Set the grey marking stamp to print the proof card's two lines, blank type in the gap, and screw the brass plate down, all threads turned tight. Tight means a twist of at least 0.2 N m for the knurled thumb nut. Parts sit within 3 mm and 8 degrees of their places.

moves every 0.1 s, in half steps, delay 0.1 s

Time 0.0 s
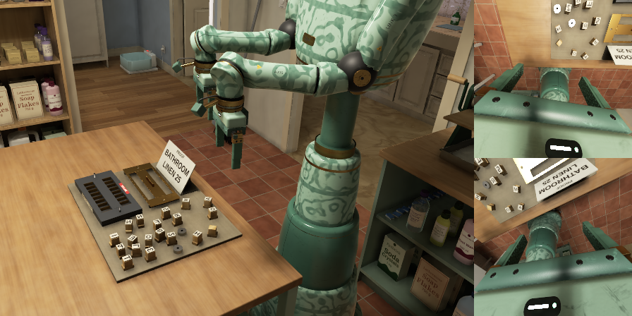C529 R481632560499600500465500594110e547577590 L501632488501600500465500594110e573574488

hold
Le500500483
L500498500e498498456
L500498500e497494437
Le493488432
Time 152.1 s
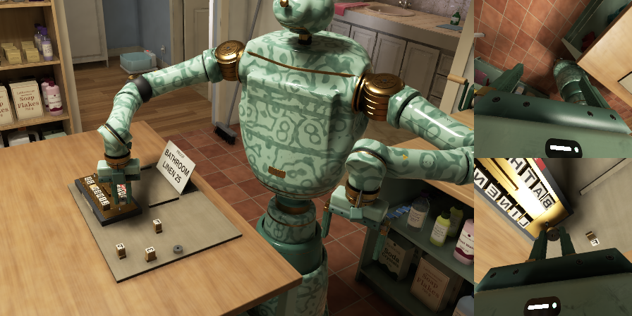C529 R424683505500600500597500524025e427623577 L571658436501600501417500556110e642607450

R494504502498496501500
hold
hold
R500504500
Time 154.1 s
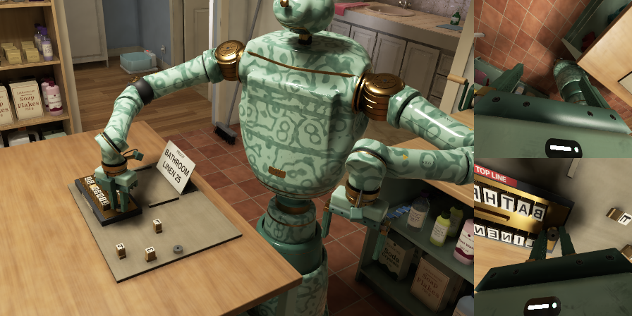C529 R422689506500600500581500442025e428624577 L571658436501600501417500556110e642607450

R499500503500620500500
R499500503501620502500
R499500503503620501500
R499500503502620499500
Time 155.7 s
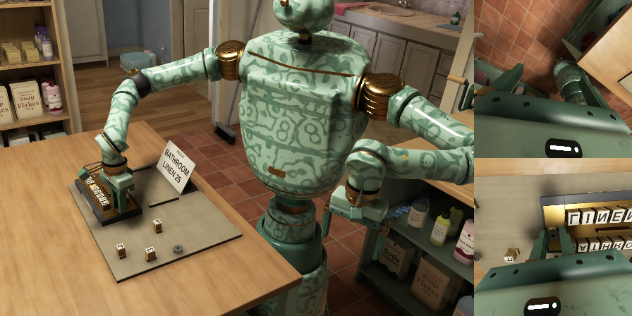C529 R422690506500600500448500585025e426618576 L571658436501600501417500556110e642607450

R501500502500620500500
R501500502500620500500
R501500502500620500500
R501500502502610499500e497486497
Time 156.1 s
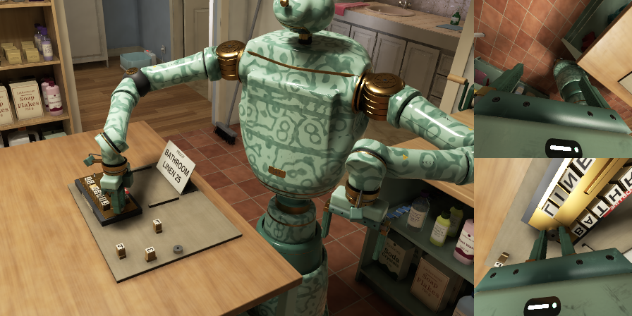C529 R422690506500600499533501594025e425617576 L571658436501600501417500556110e642607450

R501500502502570499500
R501500502500526500500
hold
hold
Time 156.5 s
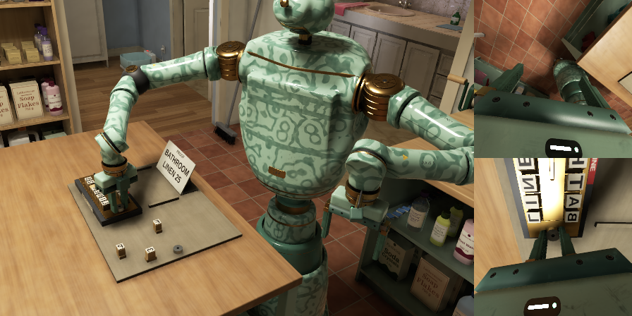C529 R422690506500600499569500572025e425615576 L571658436501600501417500556110e642607450

R500500500502500499510
R500500500502500499508
hold
hold
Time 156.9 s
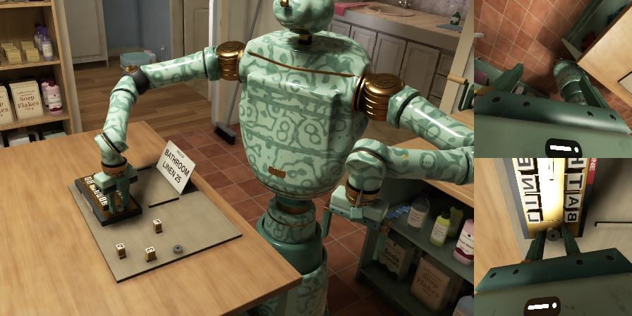C529 R422690506500600500569500572033e425615575 L571658436501600501417500556110e642607450

R501498502498492501500
R501498502498450501500
R501500502500406500500
R500500500500386500500
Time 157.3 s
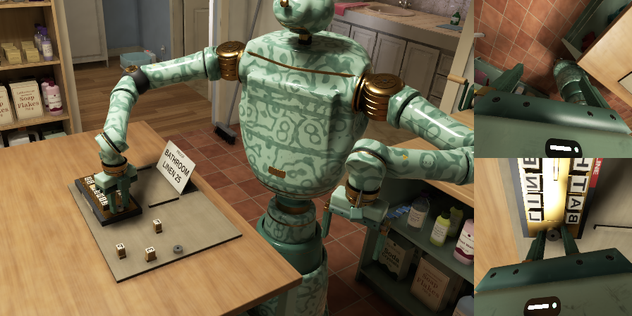C529 R422690506500600500549500587033e425616576 L571658436501600501417500556110e642607450

R500498500500382500500
R500498500500380500500
R501500502500380500500
R500500500500380500500
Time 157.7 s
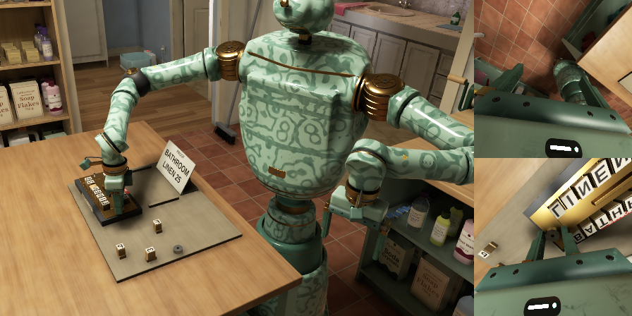C529 R422690506500600500465500594033e426618576 L571658436501600501417500556110e642607450

R501500502500380500500
R500498500500380500500
R500498500500380500500
R500500500500382500500
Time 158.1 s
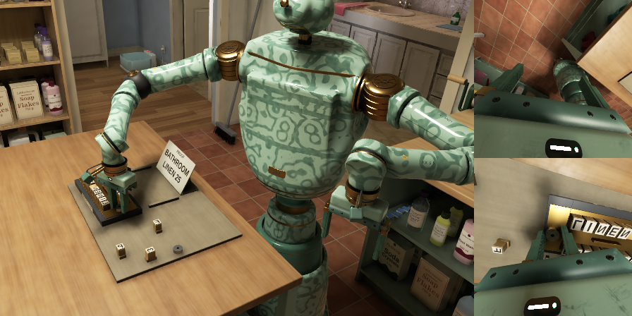C529 R422690506500600500405500531033e426620577 L571658436501600501417500556110e642607450

R500500500500382500500
R501500502500380500500
R501498502500380500500e500500500
R503500501500382500500
